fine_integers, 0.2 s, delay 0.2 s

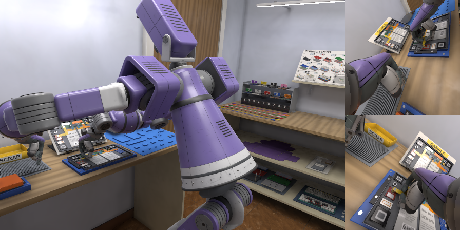R 430 202 824, -2 4 -100, 100 1 -2, 0, tips 18 35 106, 18 56 109, 7 44 68, -10 42 61. L 444 397 861, -1 1 -100, -71 71 2, 0, tips 21 -44 80, 17 -48 125, 7 -43 74, -10 -40 66. Base. Camera -536 728 1316, 64 -72 -25, -74 -67 5
43004,20245,82375,-21877,-22002,-204,33,1758,3455,10610,1845,5564,10899,687,4411,6812,-969,4151,6068,44438,39685,86101,11977,-28956,-297,0,2095,-4399,8025,1721,-4781,12454,659,-4334,7390,-973,-3994,6607,0,0,0

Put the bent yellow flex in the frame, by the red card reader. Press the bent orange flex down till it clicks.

42917,20527,81875,-21818,-21977,-249,59,1779,3691,10464,1863,5346,10788,676,4410,6890,-967,4157,6066,44434,39647,86072,11976,-28951,-290,0,2177,-4434,8040,1764,-4773,12470,660,-4333,7382,-945,-4058,6630,-3,-15,1
